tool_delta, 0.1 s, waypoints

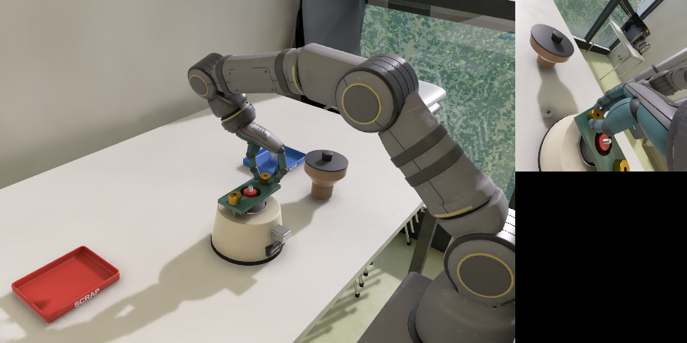R 42 462 783, 0 100 0, 97 0 -24, 15, tips 13 25 104, 20 53 105, 5 53 105. Base. Camera 1334, 3 50 87, 100 -6 0

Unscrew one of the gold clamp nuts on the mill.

R500500499500500434485t503526489i498485495m499486494 B500500500
